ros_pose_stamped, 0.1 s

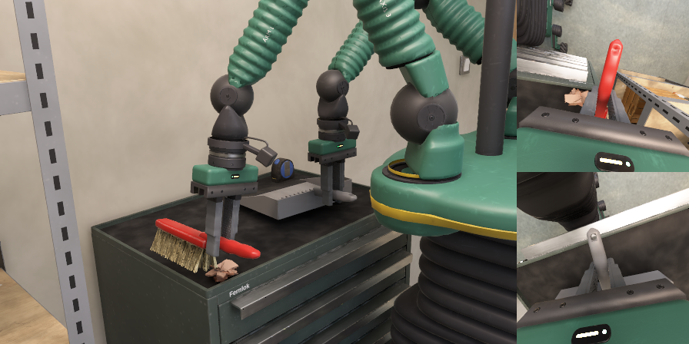R 349 92 62, -1 1 -100, 10 99 1, 22. L 275 488 96, 0 17 -98, 0 98 17, 21. Base. Camera -398 1002 474, 71 -65 -28, -68 -73 -4
right_pose: {position: {x: 0.3491, y: 0.0920, z: 0.0624}, orientation: {x: -0.050, y: -0.999, z: -0.005, w: 0.003}}
right_gripper: {position: 0.0216}
left_pose: {position: {x: 0.2747, y: 0.4876, z: 0.0955}, orientation: {x: -0.001, y: 0.996, z: 0.087, w: 0.001}}
left_gripper: {position: 0.0214}
base: {forward: 0.0000, left: 0.0000, turn_left: 0.000}

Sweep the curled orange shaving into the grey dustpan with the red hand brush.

right_pose: {position: {x: 0.3519, y: 0.0540, z: 0.0630}, orientation: {x: 0.071, y: -0.997, z: 0.000, w: 0.000}}
right_gripper: {position: 0.0000}
left_pose: {position: {x: 0.2747, y: 0.4871, z: 0.0965}, orientation: {x: -0.001, y: 0.996, z: 0.088, w: 0.004}}
left_gripper: {position: 0.0001}
base: {forward: 0.0000, left: -0.0002, turn_left: 0.000}
